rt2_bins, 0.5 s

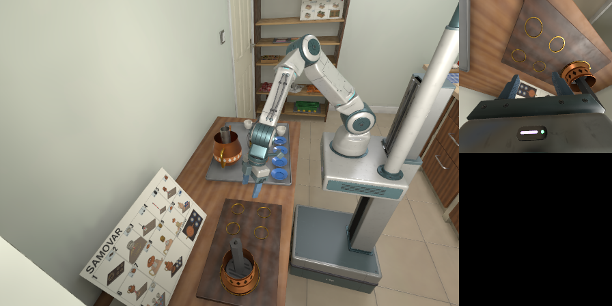R 446 388 199, 18 16 -97, -65 76 0, 68. Camera 304 965 827, 27 -75 -61, -96 -28 -8

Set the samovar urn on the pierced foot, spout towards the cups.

0 151 40 158 104 157 102 97
